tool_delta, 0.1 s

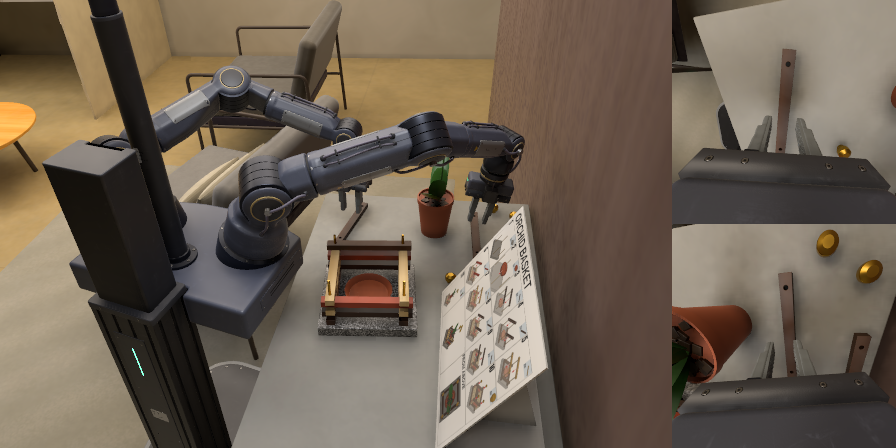R 320 871 1183, -20 98 3, 97 20 -14, 27. L -11 873 1265, 0 100 0, 91 0 -41, 34. Base. Camera 937, -4 59 81, 100 6 0

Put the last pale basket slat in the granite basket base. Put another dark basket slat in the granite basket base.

R499505520501501501500 L499500533 B500500500
